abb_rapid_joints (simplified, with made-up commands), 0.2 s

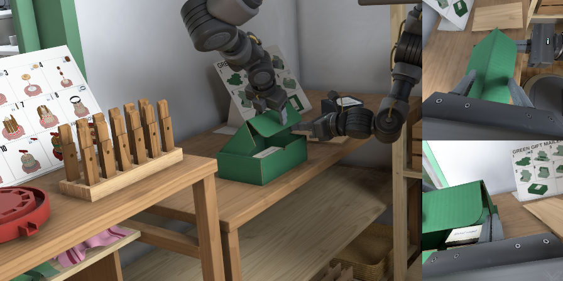R joints 20 12 -103 55 79 -25 50, 495 -144 837, 99 1 -13, 1 -100 2, 2. L joints 61 19 -104 89 -24 -22 45, 501 -26 901, 25 -57 -78, -96 -2 -29, 70. Torso joints 917. Base. Camera -420 1337 1331, 62 -73 -28, -78 -62 -10
T_ROB_R: MoveAbsJ [19.6,11.6,-102.9,55.2,79.0,-25.0,50.5], v10, fine, tool0;
T_ROB_R: g_MoveTo 1.7;
T_ROB_L: MoveAbsJ [60.7,18.5,-103.7,88.8,-23.6,-21.9,45.2], v10, fine, tool0;
T_ROB_L: g_MoveTo 70.3;
Set_torso [916.7];
Set_base [0.0,0.0,0.0];

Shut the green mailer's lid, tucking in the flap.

T_ROB_R: MoveAbsJ [19.5,11.6,-103.1,54.9,79.2,-24.3,51.1], v10, fine, tool0;
T_ROB_R: g_MoveTo 0.0;
T_ROB_L: MoveAbsJ [62.1,19.0,-102.2,91.2,-28.4,-20.9,50.1], v100, fine, tool0;
T_ROB_L: g_MoveTo 70.2;
Set_base [-0.1,0.0,0.0];
